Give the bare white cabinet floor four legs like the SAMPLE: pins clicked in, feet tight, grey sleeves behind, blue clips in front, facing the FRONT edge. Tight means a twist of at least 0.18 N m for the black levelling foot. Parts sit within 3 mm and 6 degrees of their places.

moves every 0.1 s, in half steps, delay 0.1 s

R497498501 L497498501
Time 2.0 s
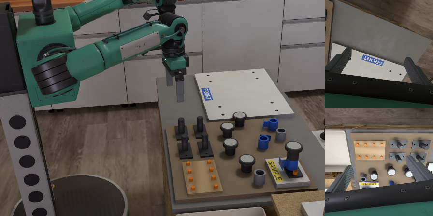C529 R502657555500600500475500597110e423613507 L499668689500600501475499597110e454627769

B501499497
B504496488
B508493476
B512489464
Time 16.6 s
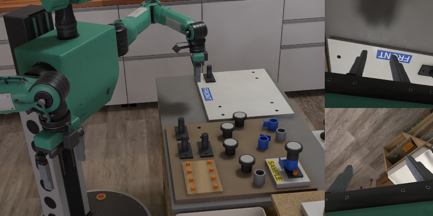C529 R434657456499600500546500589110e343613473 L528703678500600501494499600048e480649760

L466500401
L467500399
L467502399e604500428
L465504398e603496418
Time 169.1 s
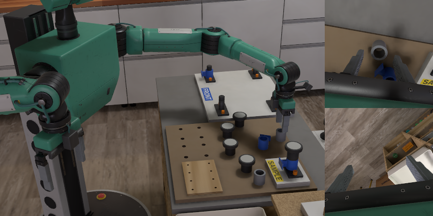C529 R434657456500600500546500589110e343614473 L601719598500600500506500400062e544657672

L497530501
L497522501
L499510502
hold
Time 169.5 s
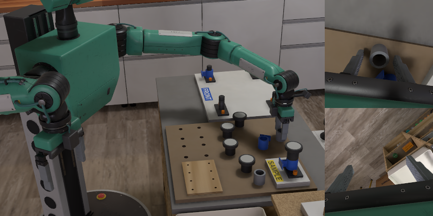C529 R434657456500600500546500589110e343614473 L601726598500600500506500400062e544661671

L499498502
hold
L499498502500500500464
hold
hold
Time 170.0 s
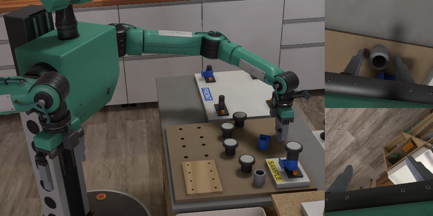C529 R434657456500600500546500589110e343614473 L601726598500600500506500400050e544661671

hold
L498494503
L499476506
L499454513
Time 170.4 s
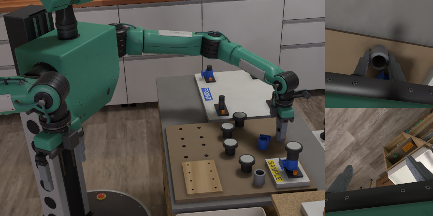C529 R434657456500600500546500589110e343614473 L601726598500600500506500400037e544661671

L500438537
L499434564
L498436586
L499446600
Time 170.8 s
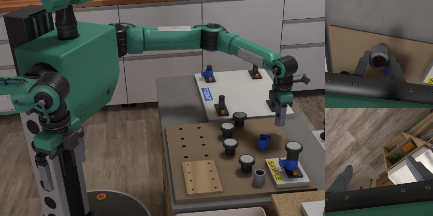C529 R434657456500600500546500589110e343614473 L601713607501600500506500400037e543656679

L501458606
L499466609
L498472611
L498476611e472486576
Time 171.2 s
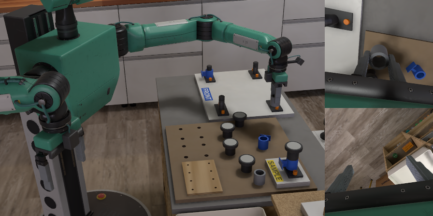C529 R434657456500600500546500589110e343614473 L601704630500600500506500400037e539652698

L498482611
L500484612
L500488615
L499492614
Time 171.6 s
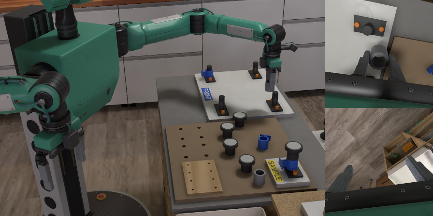C529 R434657456500600500546500589110e343614473 L601701655500600500506500400037e532650715

L499496614
L499496614
L499498614
L499500614
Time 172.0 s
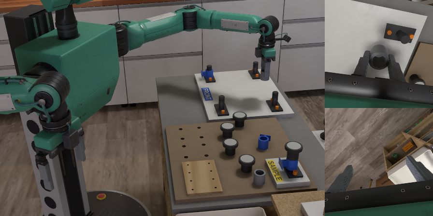C529 R434657456500600500546500589110e343614473 L601700679500600499506499400037e523650728

L499500614
L499500614
L499500614
L499500614e474494527
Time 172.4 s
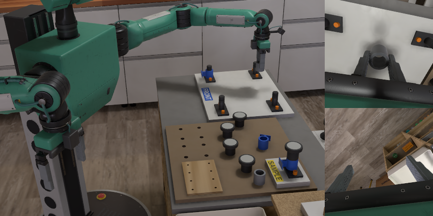C529 R434657456500600500546500589110e343614473 L601701704500600499506499400037e515650737

L500500612e478494522
L499502609e483498518
L497504604503500499500e486502513
L499504593e491500509
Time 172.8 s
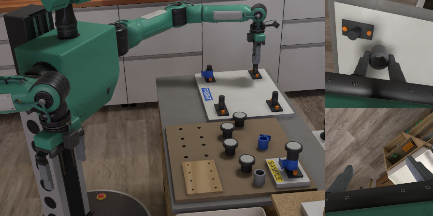C529 R434657456500600500546500589110e343614472 L601701728500600499506499400037e509649742

L499504572
L498504549
L498502524
hold
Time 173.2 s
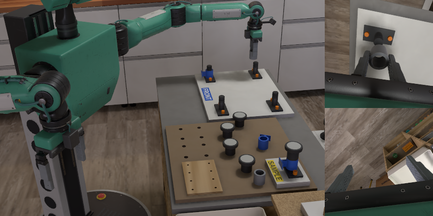C529 R434657456499600500546500589110e343614472 L601703742500600500506500400037e508649744

L498498499
hold
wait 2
L497496498
L497496496
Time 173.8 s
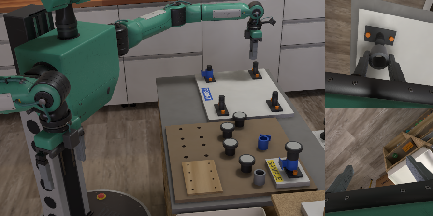C529 R434657456499600500546500589110e343614472 L601703743500600500506500400037e508649744

hold
hold
hold
L509506500
L520514502
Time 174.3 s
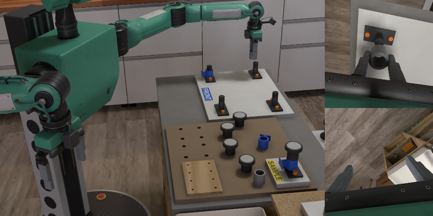C529 R434657456499600500546500589110e343614472 L601703742500600500506500400037e508649744

L520518502
L511518501
L502518501
L497516501
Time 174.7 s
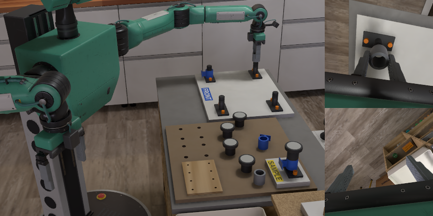C529 R434657456499600500546500589110e343614472 L605707742499600500506500400037e512650740

L497508501
L498502499
hold
hold
